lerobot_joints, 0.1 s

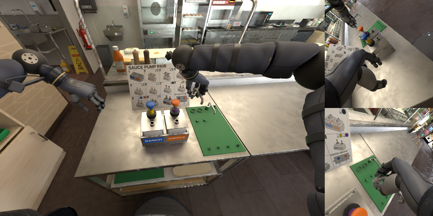R joints 113 20 -105 94 80 -103 122, 565 -118 238, 1 0 -100, 58 -81 1, 14, tips 14 35 123, 22 63 125, 3 65 126, -12 57 122, -28 59 109. L joints 98 76 -85 102 126 -82 -57, 441 322 232, -1 0 -100, -10 100 0, 44, tips 15 -17 124, 23 -76 126, 6 -77 125, -10 -40 66, -21 -39 59. Torso joints 648. Base. Camera 132 5 562, 71 4 -71, 5 -100 0
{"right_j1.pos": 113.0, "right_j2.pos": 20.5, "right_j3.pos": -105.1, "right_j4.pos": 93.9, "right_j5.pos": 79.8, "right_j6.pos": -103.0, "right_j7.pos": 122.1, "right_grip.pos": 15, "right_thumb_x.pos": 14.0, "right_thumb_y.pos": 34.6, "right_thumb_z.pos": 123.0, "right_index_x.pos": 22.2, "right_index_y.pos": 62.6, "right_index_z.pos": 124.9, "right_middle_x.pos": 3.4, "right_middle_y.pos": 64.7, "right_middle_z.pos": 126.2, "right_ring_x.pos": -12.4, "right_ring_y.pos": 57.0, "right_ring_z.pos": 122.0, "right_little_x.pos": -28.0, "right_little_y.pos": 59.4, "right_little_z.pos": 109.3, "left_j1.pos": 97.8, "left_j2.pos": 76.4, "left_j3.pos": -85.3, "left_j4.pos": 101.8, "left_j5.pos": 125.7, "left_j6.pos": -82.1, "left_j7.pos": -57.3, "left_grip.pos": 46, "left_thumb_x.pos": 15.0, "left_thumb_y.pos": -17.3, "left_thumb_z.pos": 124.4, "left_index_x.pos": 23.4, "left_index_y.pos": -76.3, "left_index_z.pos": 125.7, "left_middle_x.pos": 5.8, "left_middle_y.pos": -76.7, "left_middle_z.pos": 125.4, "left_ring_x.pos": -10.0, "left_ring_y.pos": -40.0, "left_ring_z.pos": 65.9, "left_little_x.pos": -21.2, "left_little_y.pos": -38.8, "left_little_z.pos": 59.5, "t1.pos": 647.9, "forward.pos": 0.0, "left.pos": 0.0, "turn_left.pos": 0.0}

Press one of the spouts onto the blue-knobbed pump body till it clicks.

{"right_j1.pos": 120.6, "right_j2.pos": 14.0, "right_j3.pos": -109.0, "right_j4.pos": 93.5, "right_j5.pos": 89.7, "right_j6.pos": -101.1, "right_j7.pos": 125.9, "right_grip.pos": 0, "right_thumb_x.pos": 18.8, "right_thumb_y.pos": 67.0, "right_thumb_z.pos": 107.2, "right_index_x.pos": 20.3, "right_index_y.pos": 42.9, "right_index_z.pos": 116.9, "right_middle_x.pos": 4.6, "right_middle_y.pos": 48.7, "right_middle_z.pos": 119.6, "right_ring_x.pos": -12.4, "right_ring_y.pos": 56.9, "right_ring_z.pos": 122.0, "right_little_x.pos": -27.9, "right_little_y.pos": 59.4, "right_little_z.pos": 109.3, "left_j1.pos": 97.8, "left_j2.pos": 76.4, "left_j3.pos": -85.2, "left_j4.pos": 101.8, "left_j5.pos": 125.7, "left_j6.pos": -82.2, "left_j7.pos": -57.3, "left_grip.pos": 46, "left_thumb_x.pos": 15.0, "left_thumb_y.pos": -16.7, "left_thumb_z.pos": 124.4, "left_index_x.pos": 23.4, "left_index_y.pos": -76.4, "left_index_z.pos": 125.7, "left_middle_x.pos": 5.8, "left_middle_y.pos": -76.5, "left_middle_z.pos": 125.4, "left_ring_x.pos": -10.1, "left_ring_y.pos": -40.2, "left_ring_z.pos": 65.5, "left_little_x.pos": -21.5, "left_little_y.pos": -39.5, "left_little_z.pos": 58.7, "t1.pos": 647.4, "forward.pos": 0.0, "left.pos": 0.0, "turn_left.pos": 0.0}
